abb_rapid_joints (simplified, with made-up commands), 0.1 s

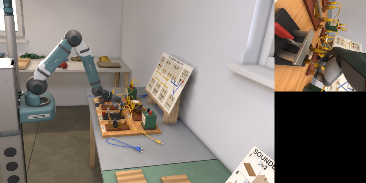R joints 0 31 131 -41 -64, 599 -25 82, 55 -54 -64, 70 72 -1, 0, tips 18 36 107, 18 56 109, 7 45 63. Torso joints 649. Base. Camera 38 -1443 755, 39 86 -33, 92 -39 7
MoveAbsJ [0.1,31.3,130.5,-40.7,-64.3], v10, fine, tool0;
g_MoveTo 0.0;
Set_thumb [18.0,35.6,106.8];
Set_index [18.4,55.8,109.0];
Set_middle [6.6,45.0,62.6];
Set_torso [649.0];
Set_base [0.0,0.0,0.0];

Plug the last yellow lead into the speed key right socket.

MoveAbsJ [-0.3,31.2,131.6,-42.0,-64.7], v60, fine, tool0;
Set_thumb [20.0,55.6,94.3];
Set_index [22.4,36.2,95.5];
Set_middle [6.6,45.2,62.2];
